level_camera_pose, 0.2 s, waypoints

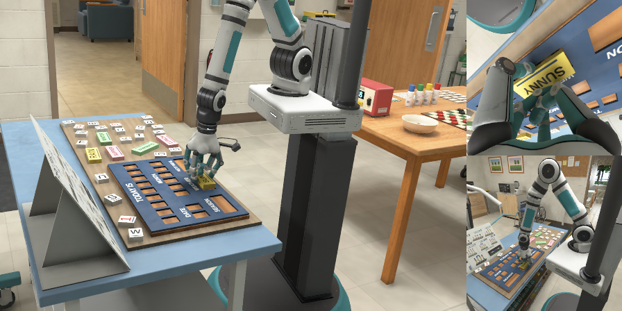R -59 631 1392, -9 100 -1, -89 -8 -46, 36, tips 0 -37 146, -20 7 93, 12 16 148, -12 17 148, 13 4 122. Base. Camera 684, 3 37 93, 100 -7 0
R485658598491600499411492454036t500500500i500500500m500500500r500500500l500500500 B500500500

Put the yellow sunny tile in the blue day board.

R486659598491600499411492454021t500510497m497492497r503492497l501501498
